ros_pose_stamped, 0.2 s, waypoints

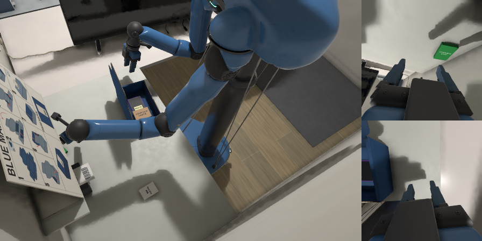R 385 -208 873, 18 11 -98, 51 -86 0, 42. L 630 189 898, 38 -41 -83, 73 69 0, 83. Base. Camera 323 724 1877, -15 -50 -85, -99 11 11
right_pose: {position: {x: 0.3849, y: -0.2084, z: 0.8730}, orientation: {x: -0.959, y: -0.262, z: -0.103, w: 0.027}}
right_gripper: {position: 0.0424}
left_pose: {position: {x: 0.6299, y: 0.1894, z: 0.8978}, orientation: {x: 0.379, y: 0.879, z: -0.117, w: 0.265}}
left_gripper: {position: 0.0833}
base: {forward: 0.0000, left: 0.0000, turn_left: 0.000}

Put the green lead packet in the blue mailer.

right_pose: {position: {x: 0.3845, y: -0.2084, z: 0.8731}, orientation: {x: -0.959, y: -0.262, z: -0.103, w: 0.027}}
left_pose: {position: {x: 0.6432, y: 0.1840, z: 0.8985}, orientation: {x: 0.378, y: 0.879, z: -0.115, w: 0.268}}
base: {forward: 0.0000, left: 0.0001, turn_left: 0.000}
